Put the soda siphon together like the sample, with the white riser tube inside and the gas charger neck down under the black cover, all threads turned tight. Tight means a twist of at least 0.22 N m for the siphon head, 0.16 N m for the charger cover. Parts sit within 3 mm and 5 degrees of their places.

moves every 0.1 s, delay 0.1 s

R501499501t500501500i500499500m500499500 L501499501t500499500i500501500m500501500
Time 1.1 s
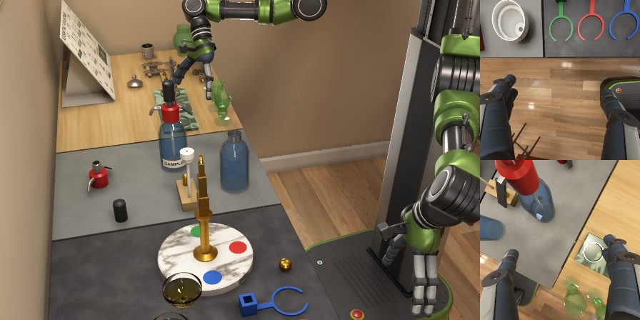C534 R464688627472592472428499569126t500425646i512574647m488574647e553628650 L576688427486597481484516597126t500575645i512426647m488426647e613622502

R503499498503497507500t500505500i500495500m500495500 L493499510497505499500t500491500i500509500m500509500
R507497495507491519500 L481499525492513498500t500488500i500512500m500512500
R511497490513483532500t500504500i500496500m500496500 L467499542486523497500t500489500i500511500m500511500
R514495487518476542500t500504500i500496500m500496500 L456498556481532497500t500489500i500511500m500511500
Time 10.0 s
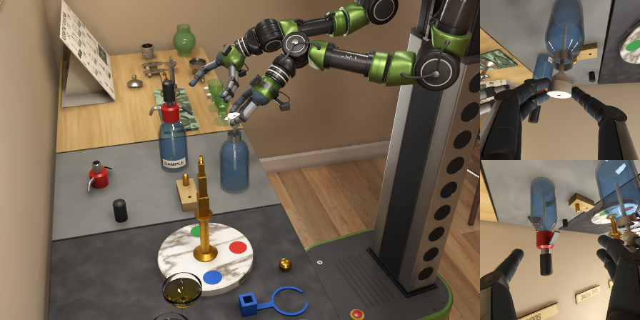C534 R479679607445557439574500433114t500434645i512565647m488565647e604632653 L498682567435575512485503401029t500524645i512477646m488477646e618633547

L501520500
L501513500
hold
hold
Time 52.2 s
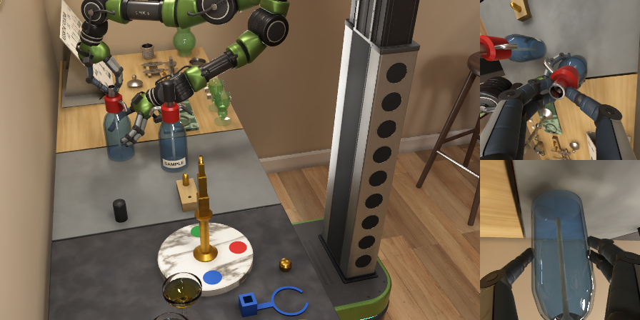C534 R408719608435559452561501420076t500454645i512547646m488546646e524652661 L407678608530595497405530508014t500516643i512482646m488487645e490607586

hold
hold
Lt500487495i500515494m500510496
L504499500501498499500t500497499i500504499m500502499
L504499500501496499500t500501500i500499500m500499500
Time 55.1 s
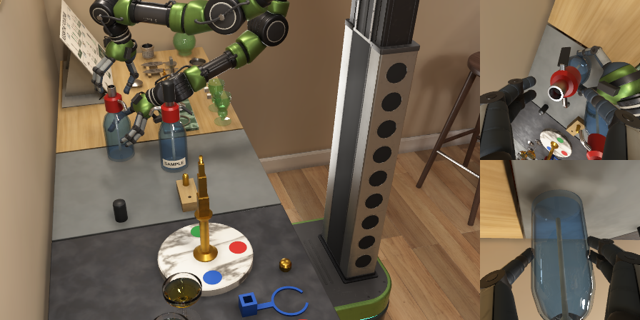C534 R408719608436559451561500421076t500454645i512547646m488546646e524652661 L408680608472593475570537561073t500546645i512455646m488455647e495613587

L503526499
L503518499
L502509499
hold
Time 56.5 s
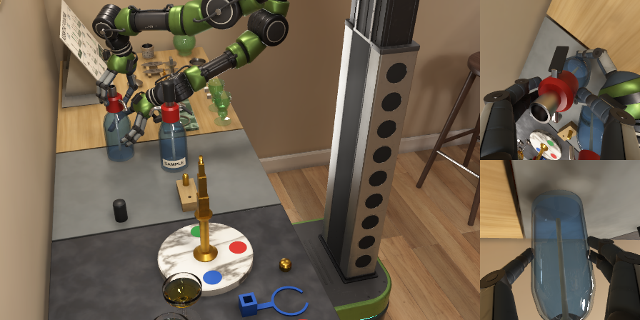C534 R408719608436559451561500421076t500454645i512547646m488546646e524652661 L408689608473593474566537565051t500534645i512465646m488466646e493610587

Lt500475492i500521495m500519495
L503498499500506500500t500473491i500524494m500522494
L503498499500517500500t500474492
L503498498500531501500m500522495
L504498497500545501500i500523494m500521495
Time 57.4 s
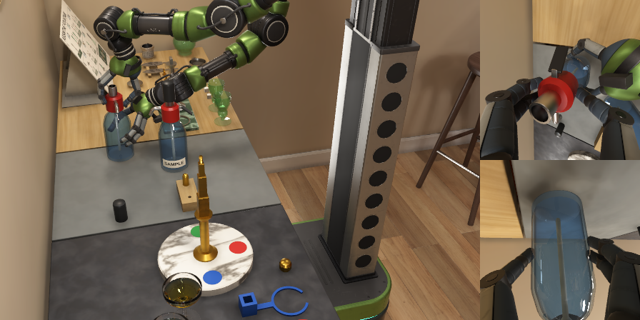C534 R408719608436559451561500420076t500454645i512547646m488546646e524652661 L408689608463593493591538518046t500532644i512467646m488469646e496615585

L502499496500557500500
L502499497499547501500t500476493i500521495m500519496
L503499498499532501500
hold
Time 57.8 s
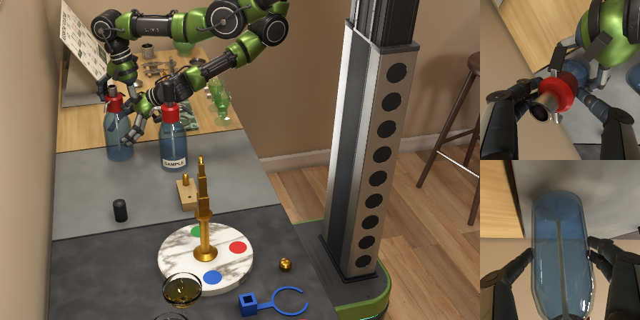C534 R408719608435559451560500420076t500454645i512547646m488546646e524652661 L408689607467593516584537461046t500532644i512467647m488469646e495615584

L503499499500509500500i500521495
L502499500
hold
Lt500478494i500520495m500518496
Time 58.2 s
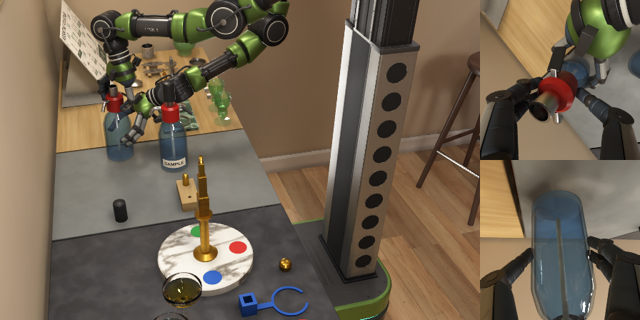C534 R408718608435559452560500420076t500454645i512547646m488546646e524652661 L409689607470593521577537449046t500531644i512467647m488469646e495615584

hold
Lt500489497i500510498m500509498
L502499500500500501500t500499500i500501500m500501500
L502498500t500501500i500499500m500499500
L502498499500501501500t500502500i500497500m500498500
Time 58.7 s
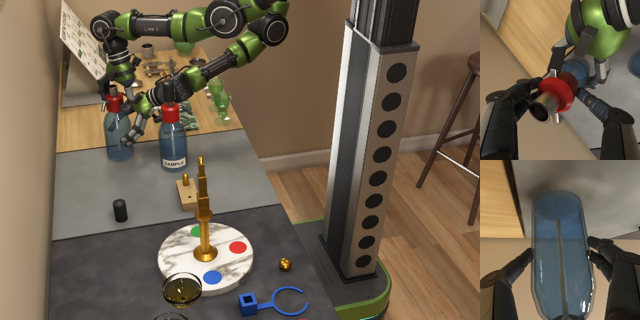C534 R408719608435559452560500420076t500454645i512547646m488546646e524652661 L408689607469593521578537449049t500533644i512466647m488467646e495615584

L502489500t500503500i500497500m500497500
L501474500t500508500i500492500m500492500
L498461494499500502500t500510501m500490500
L494457483498499506500m500492500
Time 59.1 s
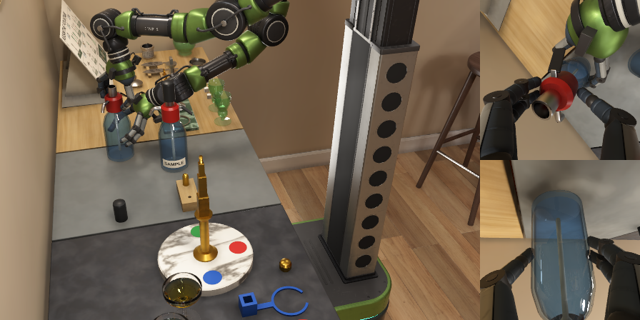C534 R408719608436559451561500420076t500454645i512547646m488546646e524652661 L408687607469593521577537448056t500536644i512462647m488463646e496616583

L488465465495498511500m500497500
L482480447493498516500
L478491432491497520500
L478496423489497522500
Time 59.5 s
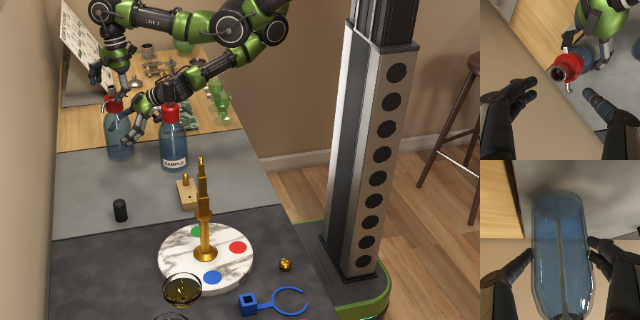C534 R408719609436559451561500421076t500454645i512547646m488546646e524652661 L405675599460590517574543448070t500544645i512457647m488456646e499621580

L482495419487497522500
L486492418486497522500
L492488418485497522500
L497484419483498521500
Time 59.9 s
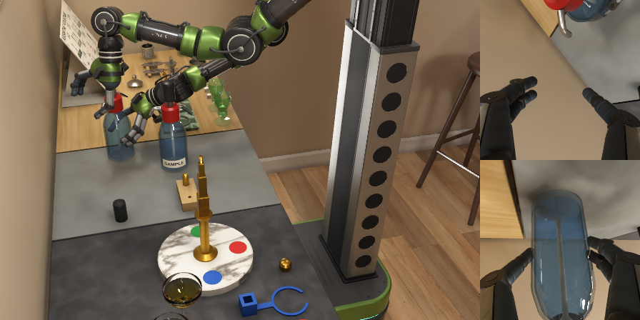C534 R408719608436559451561500421076t500454645i512547646m488546646e524652661 L396673571438578504563553443070t500544645i512457647m488457646e507631570

L503480419482498520500
L508477421481498519500
L514474422480498519500
L519471425479498518500
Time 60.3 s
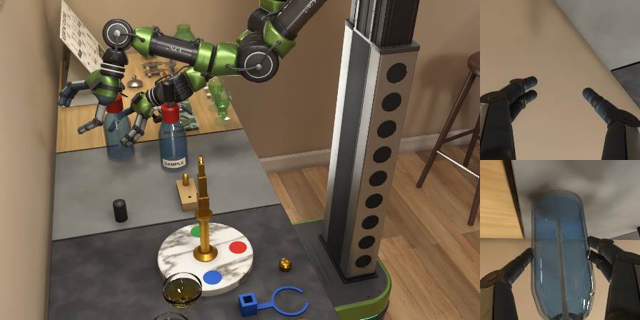C534 R408719608436559451561500421076t500454645i512547646m488546646e524652661 L396668548424564491554554436070t500544645i512457647m488457646e514637565

L525467427478498516500
L530464430477498515500
L539470441475500512500
L551483456473503508500
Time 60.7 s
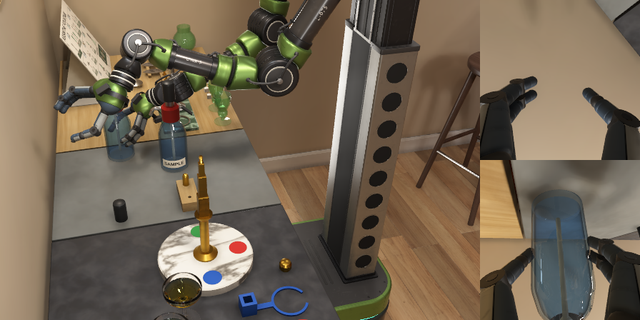C534 R408719608436559451561500421076t500454645i512547646m488546646e524652661 L402658524414546477546548425070t500544645i512457647m488457646e526644560

L555504481474507503500
L553527508480509497500
L545545530486511493500
L539555543492511490500
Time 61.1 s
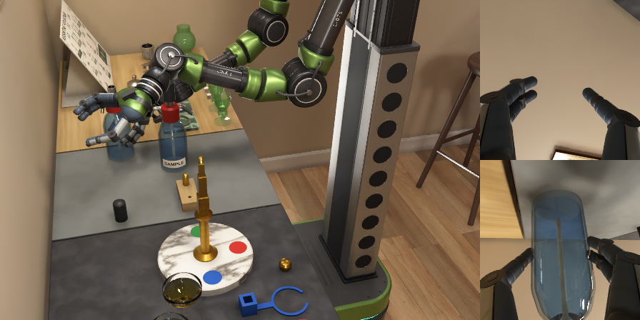C534 R408719608436559451561500421076t500454645i512547646m488546646e524652661 L417657514410534472538528412070t500544645i512457647m488457646e544651560

L536559547495511489500
L536559548497511488500
L539559546497512488500
L542557545497512488500
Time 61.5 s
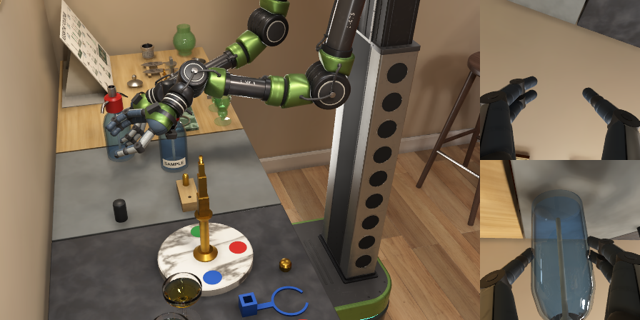C534 R408719608436559451561500421076t500454645i512547646m488546646e524652661 L428675528412542479530517406070t500544645i512457647m488457646e559654564

L546556543497512488500
L549554541497512487500
L552553539497512487500
L555552536496513487500
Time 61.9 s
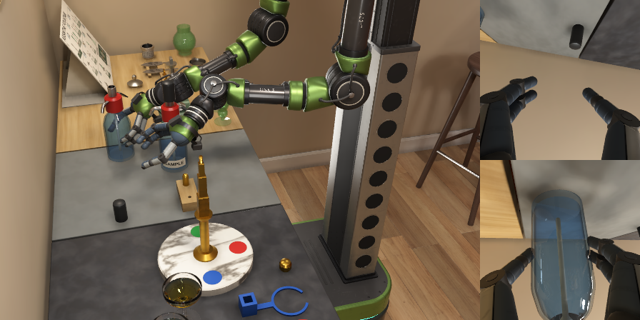C534 R408719608436559451561500421076t500454645i512547646m488546646e524652661 L442693542416553489520510402070t500544645i512457647m488457646e572655565

L558550533496513488500
L561548530496513488500
L557542525496512489500
L549533519497510490500
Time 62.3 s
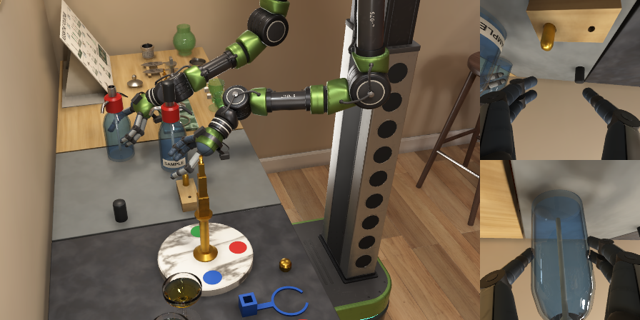C534 R408719608436559451561500421076t500454645i512547646m488546646e524652661 L460709553423564497507504400070t500544645i512457647m488457646e585654563

L535522513498507493500
L520512507499504496500
hold
hold
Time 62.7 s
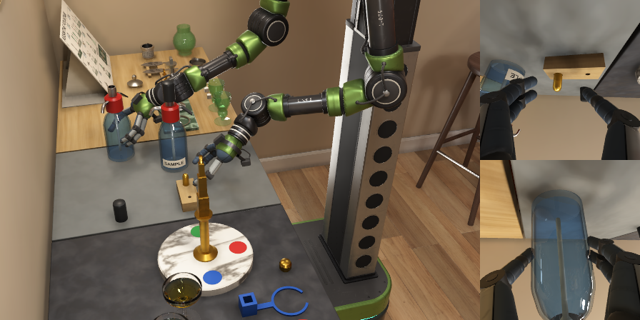C534 R408719608436559451561500421076t500454645i512547646m488546646e524652661 L473719558429571502498500400070t500544645i512457647m488457646e594652560

hold
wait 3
L500500501
L499500502
hold
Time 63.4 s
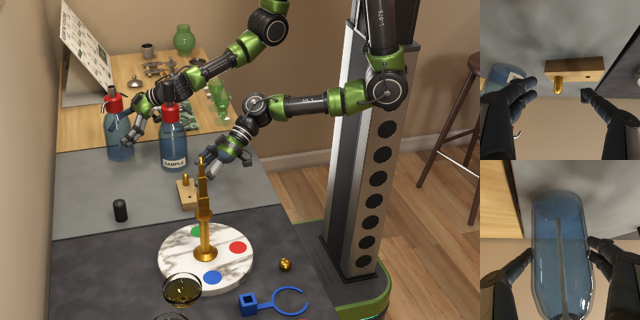C534 R408719608436559451561500421076t500454645i512547646m488546646e524652661 L473719558429571502498500400070t500544645i512457647m488457646e594652560

hold
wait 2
L501498501
R501499500e497494498 L501494500e500495500
Re495488497 L501489500e500490500
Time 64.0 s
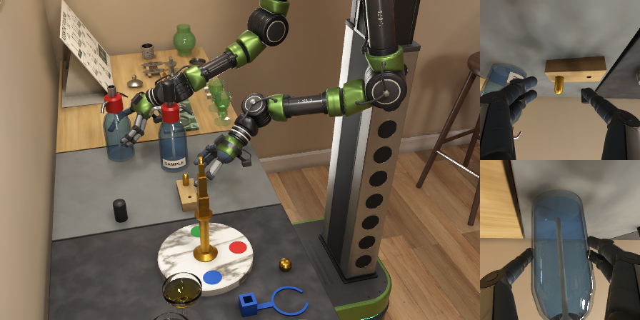C534 R408719608436559451561500421076t500454645i512547646m488546646e524652661 L473719558429571502498500400070t500544645i512457647m488457646e593652560

Re492481495 L501484500e500484500
Re491479495 L501482500e499482500
R502498501e492480495 L501483501e499483500
R502497501e493485496 L501487501e499487500
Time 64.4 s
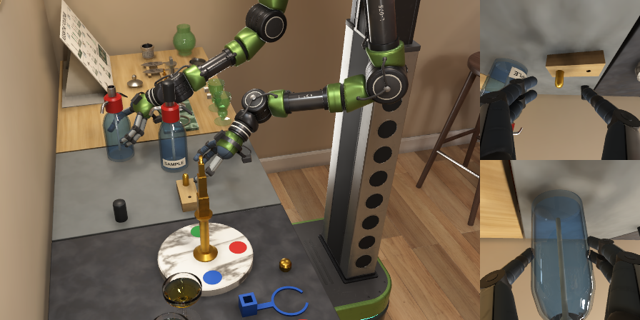C534 R408719608436559451561500421076t500454645i512547646m488546646e522648660 L473715558429571502498500400070t500544645i512457647m488457646e593648560

Re496492497
hold
hold
hold
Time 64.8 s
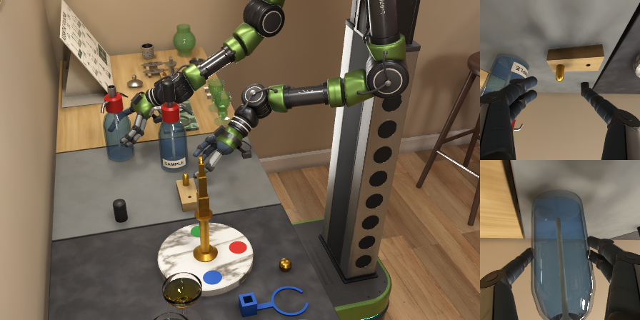C534 R408719608436559451561500421076t500454645i512547646m488546646e520644659 L473712559429571502498500400070t500544645i512457647m488457646e593645560

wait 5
L495508500t500493500i500507500m500507500
L489517500t500488500i500512500m500512500
L483524500500501500500t500488500i500512500m500512500
L481527500t500488500i500512500m500512500
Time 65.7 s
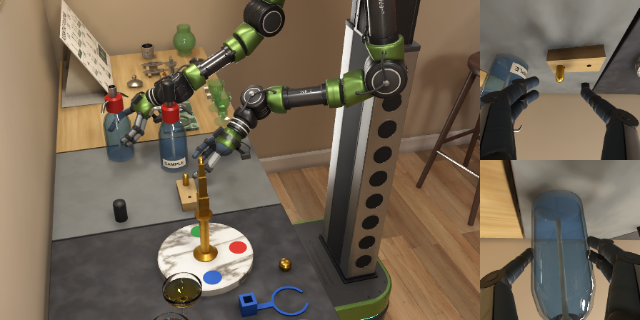C534 R408719608436559451561500421076t500454645i512547646m488546646e520644659 L471714559429571502498500400059t500539645i512463647m488462647e591645561

L482525500499501500500t500497500i500503500m500502500
R501498500 L485522500t500488497i500509498m500509498
L491514501t500498500i500502500m500502500
Lt500490498i500509498m500508499
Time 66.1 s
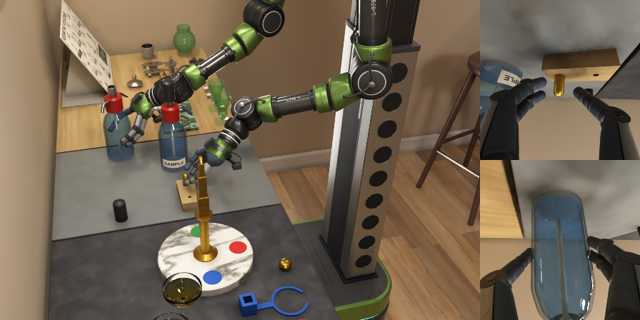C534 R408719608436559451561500421076t500454645i512547646m488546646e520644659 L465722559429571502497500400039t500528645i512472647m488471646e583647562

L499502501t500501502i500501501m500501501
Lt500495499i500504499m500504499
Lt500503501i500498501m500499501
Li500497501
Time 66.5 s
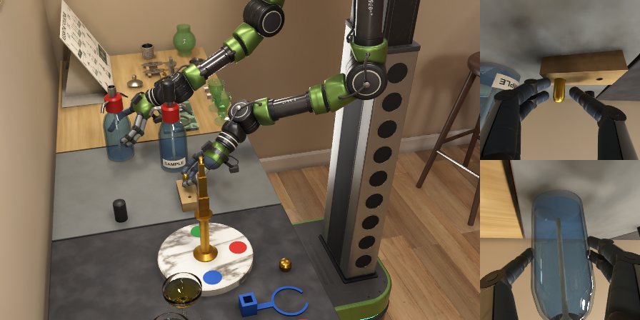C534 R408719608436559451561500421076t500454645i512547646m488546646e520644659 L464724559429571502497500400027t500522645i512478646m488477646e581647563

Lt500498501i500502501m500502501
Li500503501m500505500
Lt500496500i500504500
Lt500495500i500505500m500505500
Lt500495500i500505500m500505500
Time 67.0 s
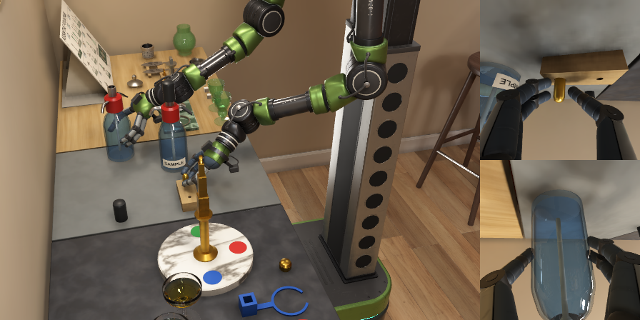C534 R408719608436559451561500421076t500454645i512547646m488546646e520644659 L464724559429571502497500400024t500521645i512479647m488479647e581647563

Lt500495500i500505500m500505500
Lt500495500i500505500m500505500
Lt500495500i500506500m500505500
Lt500501500i500506500m500502500
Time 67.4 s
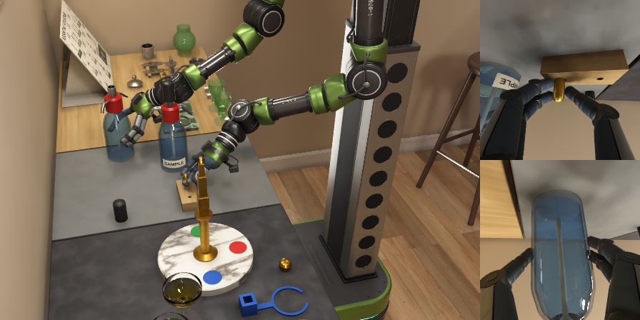C534 R408719608436559451561500421076t500454645i512547646m488546646e520644659 L464724559429571502497500400014t500515645i512483647m488484647e581647563

Lt500501500i500506500m500500499
Lt500497499i500502499m500503499
Lt500491497i500503498m500505498
Lt500488496i500506497m500508498
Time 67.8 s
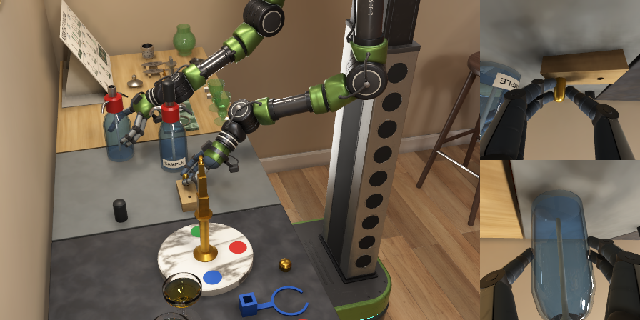C534 R408719608436559451561500421076t500454645i512547646m488546646e520644659 L464724559429571502497500400013t500516646i512486647m488485647e581647563

Lt500489495i500507497m500509497
L502497500t500490496i500508497
L501484500
L500468500t500493497i500507497m500508497
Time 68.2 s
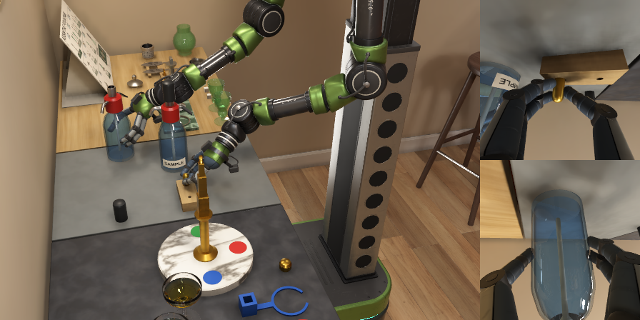C534 R408719608436559451561500421076t500454645i512547646m488546646e520644659 L464724559429571502497500400010t500513645i512486647m488486647e581647563

L492452503t500494498i500506498m500507498
L482444506500501501500
L468442510
L455443513500502500500
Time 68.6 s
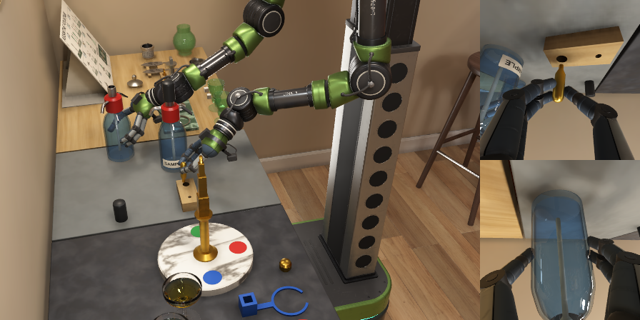C534 R408719608436559451561500421076t500454645i512547646m488546646e520644659 L462713559429571502497500400010t500513645i512486646m488486647e583647562

R501498501 L446445516500503500500
L443446517500503500500
L442446517500503500500
L442445517500503501500
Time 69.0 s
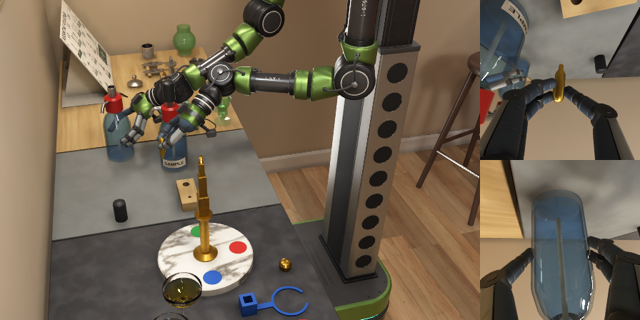C534 R408719608436559451561500421076t500454645i512547646m488546646e520644659 L446695564430571504494500400010t500513645i512486646m488486647e572648564

L443445518500503501500
L444446521
L446448528500503500500
L449452537501503500500
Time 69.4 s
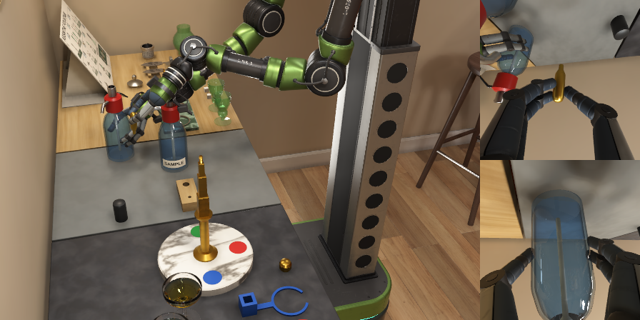C534 R408719608436559451561500421076t500454645i512547646m488546646e520644659 L428679569429570506491499400010t500513645i512486646m488486647e554646568

L457459549501504500500
L466467560
L478477569500503500500
L488486573500503500500
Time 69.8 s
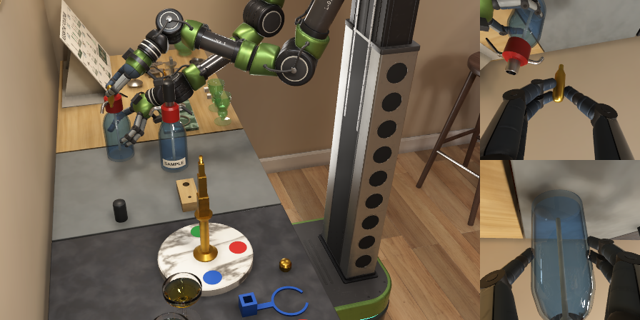C534 R408719608436559451561500421076t500454645i512547646m488546646e521644659 L413665583430571509488500401010t500513645i512486646m488486647e537641574

L496493564500503500500
L500496550
L501498531
hold
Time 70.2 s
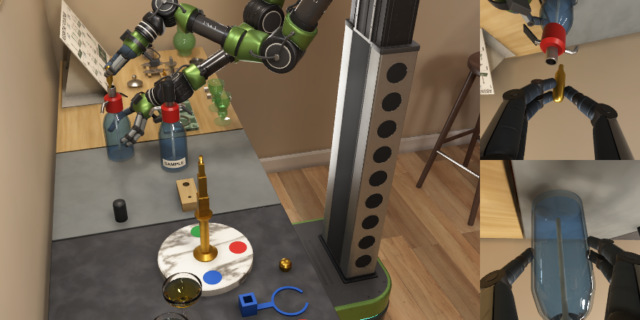C534 R408719608436559451561500421076t500454645i512547646m488546646e521644659 L410662605430571510485500401010t500513645i512486646m488486647e529637583

hold
L502499501
hold
hold
